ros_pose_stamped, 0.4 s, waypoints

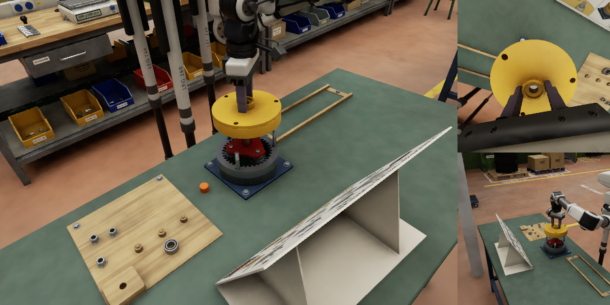R 539 -217 207, 0 0 -100, 54 -84 0, 44. Base. Camera 1042 -650 591, -63 46 -63, 64 76 -8
pose: {position: {x: 0.5387, y: -0.2165, z: 0.2066}, orientation: {x: -0.960, y: -0.281, z: -0.002, w: 0.001}}
gripper: {position: 0.0438}
base: {forward: 0.0000, left: 0.0000, turn_left: 0.000}

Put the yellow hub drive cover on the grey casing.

pose: {position: {x: 0.5389, y: -0.2193, z: 0.1806}, orientation: {x: -0.960, y: -0.281, z: 0.000, w: 0.001}}
gripper: {position: 0.0316}
base: {forward: -0.0001, left: 0.0000, turn_left: 0.000}
